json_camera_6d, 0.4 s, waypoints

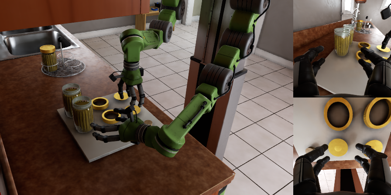R -65 10 1082, -5 84 54, -53 -48 70, 69, tips 19 -43 146, 18 42 147, -18 43 147, -18 -43 147. L -137 85 907, -80 -16 58, 59 -41 70, 94, tips 18 55 146, 18 -55 147, -18 -56 147, -18 55 147. Base. Camera 1555, 4 -85 -53
{"right": {"position": [-0.065, 0.010, 1.082], "rotation": [-0.848, 0.252, -0.466, -0.528, -0.480, 0.701], "gripper": 0.069, "thumb": [0.019, -0.043, 0.146], "index": [0.018, 0.042, 0.147], "middle": [-0.018, 0.043, 0.147], "ring": [-0.018, -0.043, 0.147]}, "left": {"position": [-0.137, 0.085, 0.907], "rotation": [-0.125, -0.899, -0.419, 0.592, -0.407, 0.696], "gripper": 0.094, "thumb": [0.018, 0.055, 0.146], "index": [0.018, -0.055, 0.147], "middle": [-0.018, -0.056, 0.147], "ring": [-0.018, 0.055, 0.147]}, "base": [0.000, 0.000, 0.000]}

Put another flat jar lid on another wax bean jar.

{"right": {"position": [-0.054, 0.019, 1.077], "rotation": [-0.809, 0.284, -0.514, -0.586, -0.457, 0.670], "gripper": 0.070, "thumb": [0.019, -0.043, 0.146], "index": [0.018, 0.043, 0.147], "middle": [-0.018, 0.043, 0.146], "ring": [-0.018, -0.043, 0.147]}, "left": {"position": [-0.137, 0.085, 0.907], "rotation": [-0.126, -0.899, -0.419, 0.592, -0.407, 0.696], "gripper": 0.094, "thumb": [0.018, 0.055, 0.146], "index": [0.018, -0.055, 0.147], "middle": [-0.018, -0.056, 0.147], "ring": [-0.018, 0.055, 0.146]}, "base": [0.000, 0.000, 0.000]}
